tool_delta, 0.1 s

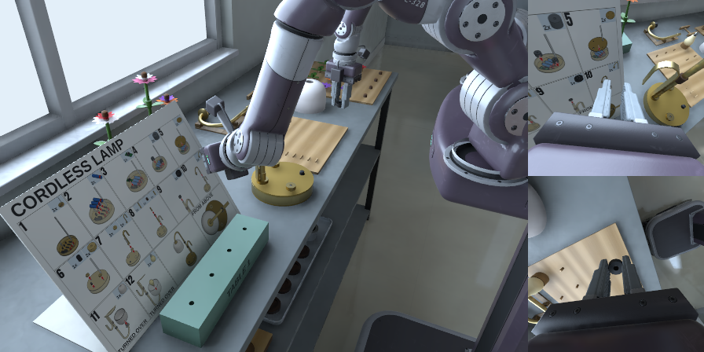R 231 511 1189, 0 100 0, 77 -1 -63, 23. L -100 437 732, -41 55 72, 87 -1 50, 20. Base. Camera 1421, 0 55 84, 100 0 0

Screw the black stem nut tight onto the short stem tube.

R500500498500500500494 L500500500
